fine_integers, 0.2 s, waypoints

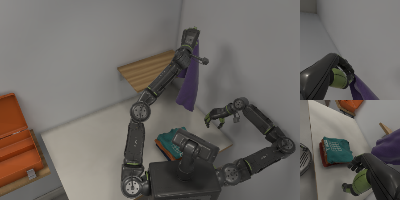R 412 -290 223, 0 -1 -100, 34 94 -1, 46, tips 14 17 125, 21 77 125, 4 77 125, -13 78 122, -28 80 109. L 602 -154 701, 78 -41 -47, -42 22 -88, 0, tips 16 -45 121, 21 -58 125, 5 -58 124, -13 -54 122, -28 -56 109. Base. Camera -563 269 1429, 71 -13 -70, -13 -99 5
41245,-29002,22335,-5459,-30922,133,4552,1442,1674,12457,2102,7710,12543,402,7741,12520,-1267,7771,12152,-2776,7967,10930,60190,-15416,70052,-12005,19809,-11822,0,1553,-4507,12119,2088,-5773,12482,453,-5774,12357,-1254,-5420,12157,-2790,-5645,10937,0,0,0

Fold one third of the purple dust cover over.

41242,-28999,22341,-5468,-30908,121,4553,1450,1674,12458,2096,7651,12546,408,7668,12513,-1264,7788,12154,-2768,7908,10926,60185,-15417,70061,-12005,19808,-11826,0,1692,-5456,11742,1998,-4905,12140,380,-5628,12306,-1255,-5414,12159,-2784,-5641,10938,-2,-6,4
